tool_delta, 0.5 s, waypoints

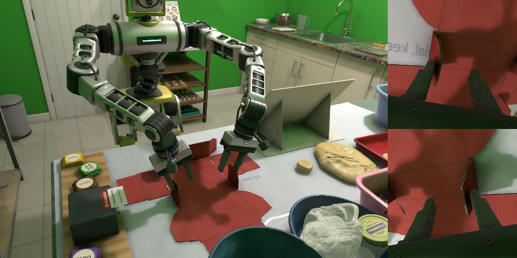R -20 536 650, 29 95 14, -86 32 -40, 50. L 131 537 720, -29 95 -14, -86 -32 -40, 50. Base. Camera 606, 2 48 88, 100 -3 0

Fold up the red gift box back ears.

R501478537516500501490 L500523537484500500490 B500500500
